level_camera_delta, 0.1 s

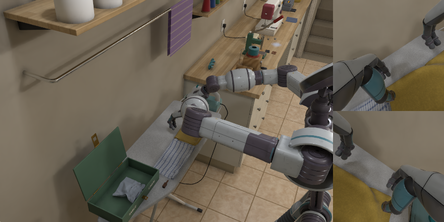R 201 1268 1765, 2 100 -1, -90 2 44, 50, tips 21 23 154, 30 93 155, 6 93 154. L 108 1266 1572, 1 100 -1, 89 -1 -45, 50, tips 21 -23 153, 30 -93 155, 6 -93 155. Base. Camera 2210, 1 59 81, 100 -2 0

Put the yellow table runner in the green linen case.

R498523501500500500501t500500500i500500500m500500500 L499525501500500499499t500500500m500500500 B500500500
